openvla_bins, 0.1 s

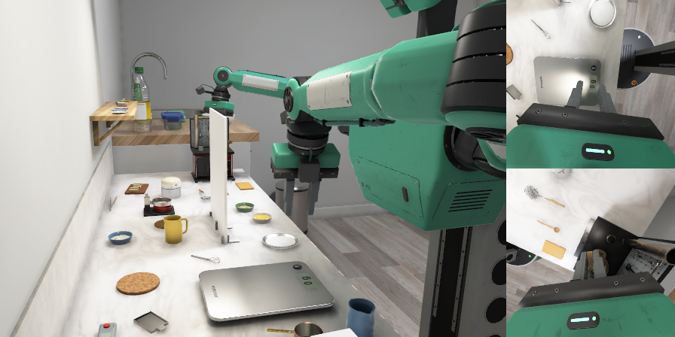R -141 -125 1542, -16 99 5, -76 -16 63, 11. L 84 71 775, -5 88 47, 99 -1 12, 30. Base. Camera 405, 1 -97 -23

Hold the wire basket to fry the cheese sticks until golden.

128 128 128 128 128 128 19 128 128 128 128 128 128 70 128 128 128
